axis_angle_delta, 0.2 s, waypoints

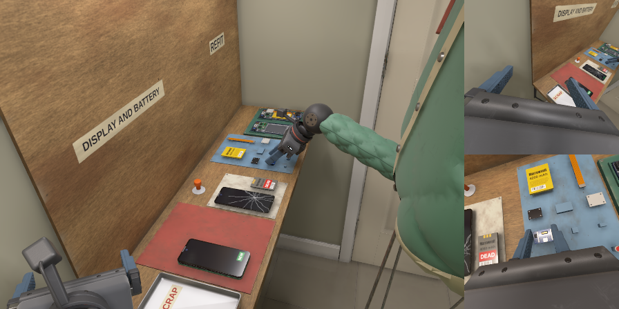R 513 -481 19, 66 6 -75, 8 -100 0, 37. L 534 235 282, 71 -59 -38, -67 -73 -13, 110. Base. Camera 192 428 665, 38 -75 -55, -91 -42 -6

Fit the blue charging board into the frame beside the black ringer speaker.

right position: 0.0 0.0 0.2; gripper: 3.4
left position: 0.0 0.0 0.0
base: 0.0 0.0 0.0
